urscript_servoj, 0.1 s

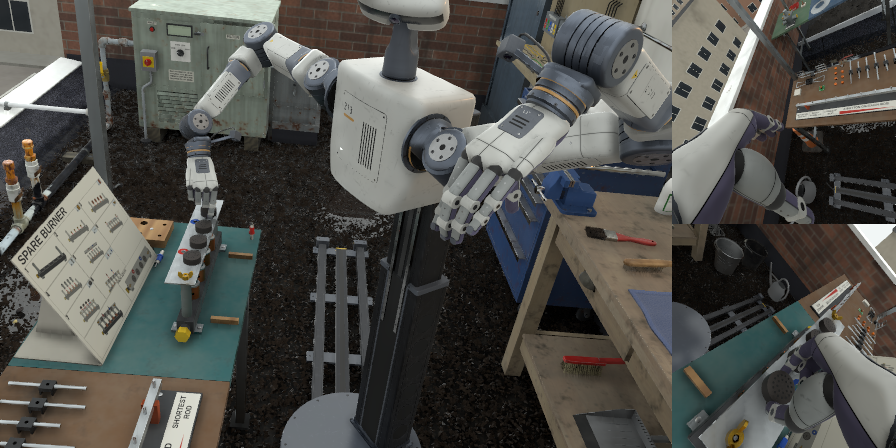R joints 47 93 -80 118 117 -42 -75, 333 -348 1023, 0 -1 -100, 23 97 -1, 23, tips 15 21 124, 15 72 125, 6 45 63, -10 43 56, -22 42 51. L joints 39 125 -13 94 125 -79 -5, 348 534 1495, 0 0 -100, -100 0 0, 96, tips 15 12 123, 21 -106 124, 4 -106 125, -13 -107 122, -28 -104 102. Torso joints 879. Base. Camera 851 939 1832, -51 -69 -52, -84 54 10
servoj([0.8288, 1.6293, -1.3975, 2.0587, 2.0343, -0.7342, -1.3099]) # right
rq_move(195) # right
set_thumb([0.015, 0.021, 0.124]) # right
set_index([0.015, 0.072, 0.125]) # right
set_middle([0.006, 0.045, 0.063]) # right
set_ring([-0.010, 0.043, 0.056]) # right
set_little([-0.022, 0.042, 0.051]) # right
servoj([0.6883, 2.1800, -0.2348, 1.6324, 2.1787, -1.3854, -0.0837]) # left
rq_move(0) # left
set_thumb([0.015, 0.012, 0.123]) # left
set_index([0.021, -0.106, 0.124]) # left
set_middle([0.004, -0.106, 0.125]) # left
set_ring([-0.013, -0.107, 0.122]) # left
set_little([-0.028, -0.104, 0.102]) # left
set_torso([0.879])
set_base([0.000, 0.000, 0.0000])

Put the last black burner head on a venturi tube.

servoj([0.8216, 1.6217, -1.4035, 2.0512, 2.0326, -0.7236, -1.3173]) # right
rq_move(236) # right
set_thumb([0.016, 0.039, 0.120]) # right
set_index([0.017, 0.055, 0.121]) # right
set_ring([-0.010, 0.042, 0.056]) # right
set_base([0.000, 0.000, 0.0003])
